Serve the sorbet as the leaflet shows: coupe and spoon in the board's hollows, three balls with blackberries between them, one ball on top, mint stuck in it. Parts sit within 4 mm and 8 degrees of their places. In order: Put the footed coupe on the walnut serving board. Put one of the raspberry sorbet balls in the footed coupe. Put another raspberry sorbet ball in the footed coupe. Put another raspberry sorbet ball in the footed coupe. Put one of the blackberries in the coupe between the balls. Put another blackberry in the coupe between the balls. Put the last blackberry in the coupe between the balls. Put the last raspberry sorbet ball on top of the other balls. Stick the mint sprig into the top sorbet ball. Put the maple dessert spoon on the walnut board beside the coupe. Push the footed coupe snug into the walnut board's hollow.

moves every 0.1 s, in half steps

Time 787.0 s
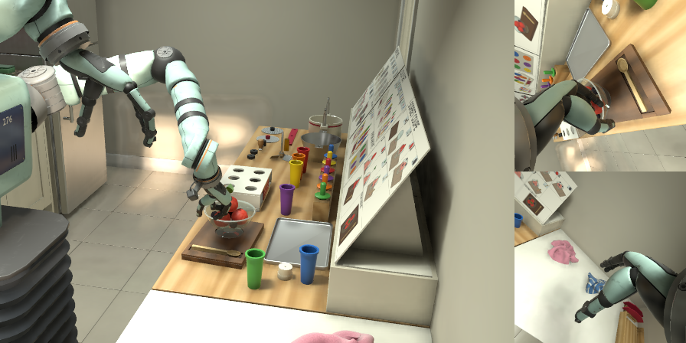C521 R455557433500600501598500482081t513490603i518589604m503590605e376547401 L475649561456583534411466470018t513481605i512437606m505463563e446565598

L495472495500496500500i500498500
L495450497500490500500i501504500
L498428498500482500500i501506500
L501414504498476502500
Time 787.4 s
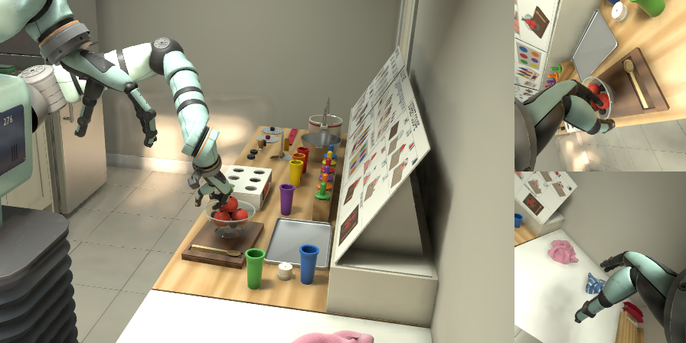C521 R455557433500600501598500482081t513490603i518589604m503590605e376547401 L475639560454583531414466463018t513481605i513438606m505463563e445559597

L508424517497468505500
L516444532493458507500
L524466543489454508500
L527482551489454508500
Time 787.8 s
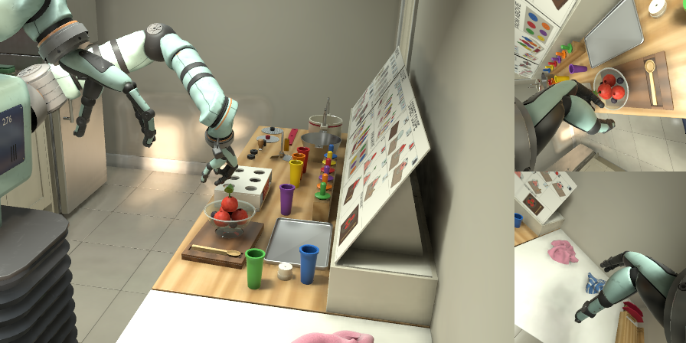C521 R455557433500600501598500482081t513490603i518589604m503590605e376547401 L478627565444582511429460442017t513481605i513440606m505463563e441552601

L527492553489454508500
L527498553487454506500
L525502553486456504500
L525504553486456502500
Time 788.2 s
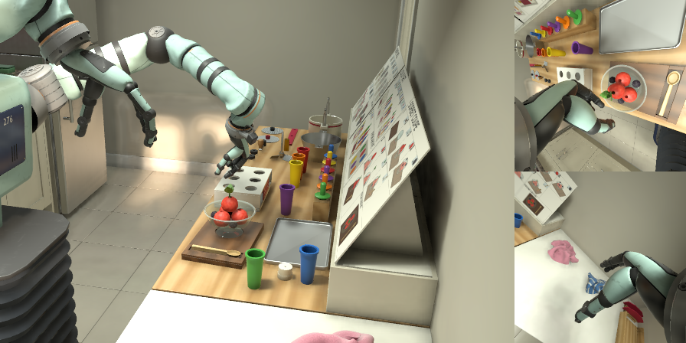C521 R455557433500600501598500482081t513490603i518589604m503590605e376547401 L484626576441579482455450426017t513481605i513440606m505463563e440555607

L525506551486454502500
L523508549486456500500
L521508548486458498500
L518510540488462500500e497532525
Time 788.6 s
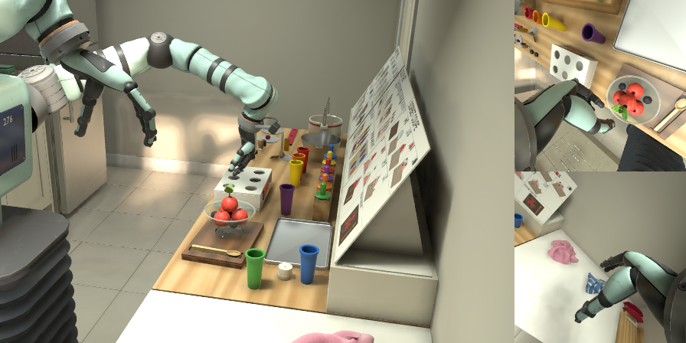C521 R455557433500600501598500482081t513490603i518589604m503590605e376547401 L490628586451575455482441421017t513481605i513440606m505463563e439559612

L507516525494474499500e499532520
L499520510496488499500
L496512501498496498500
hold
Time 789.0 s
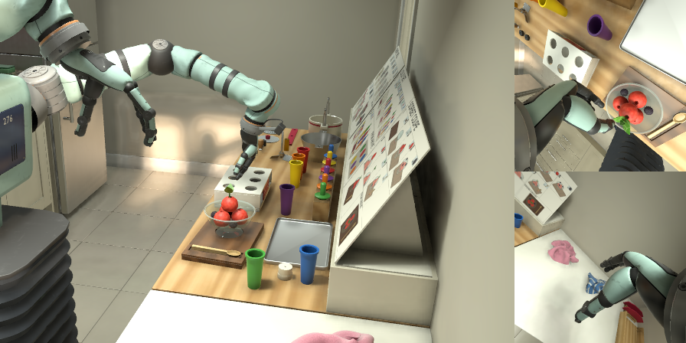C521 R455557433500600500598500482081t513490603i518589604m503590605e376547401 L492632589458573446492438422017t513481605i513440606m505463563e439564616

hold
hold
hold
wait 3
L498496498
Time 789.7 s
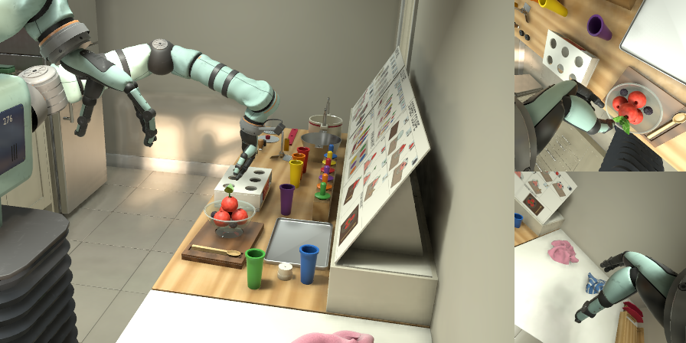C521 R455557433500600500598500482081t513490603i518589604m503590605e376547401 L492632588458573446492438422017t513481605i513440606m505463563e439564616

hold
hold
hold
L491508493t500495500i500506500
L486516488498500502500
